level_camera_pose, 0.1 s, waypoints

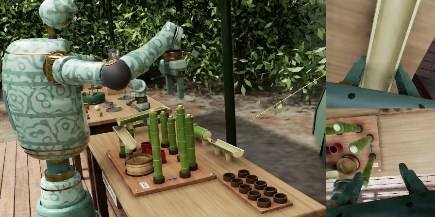R 21 286 1423, 0 100 1, 46 1 -89, 70. L -164 609 2238, 0 100 0, -38 0 93, 53. Base. Camera 660, -2 23 97, 100 8 0
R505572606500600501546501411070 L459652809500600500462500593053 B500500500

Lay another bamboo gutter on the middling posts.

R505572606499600501546501411070 L459652809501600500463500593043
